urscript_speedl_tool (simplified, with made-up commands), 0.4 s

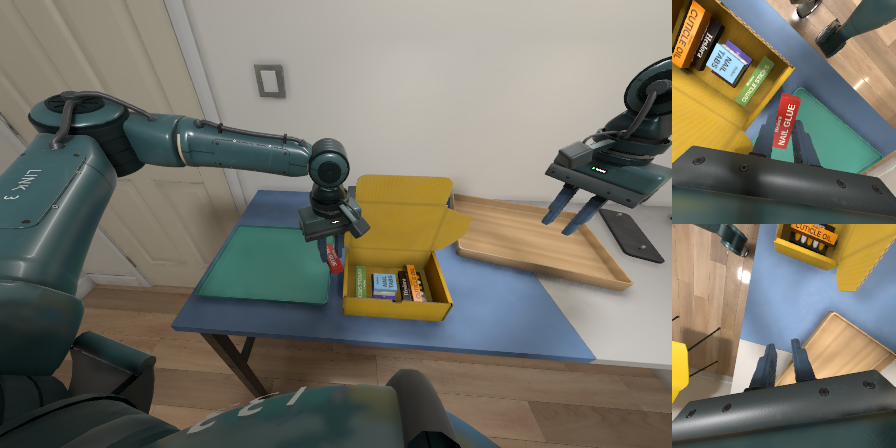R 396 252 304, 0 100 0, -44 0 90, 22. L -11 362 331, 1 100 0, -93 0 -37, 23. Base. Head 17 40. Camera 501, 0 64 77, 100 0 0

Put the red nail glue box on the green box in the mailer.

right: speedl(in_tool([0.000, 0.000, 0.000, 0.00, 0.00, 0.00]), a=5)
right: rq_move(205)
left: speedl(in_tool([0.035, -0.154, 0.039, 0.00, 0.00, 0.96]), a=5)
left: rq_move(209)
set_base([0.000, 0.000, 0.000])
set_head([0.00, 0.00])
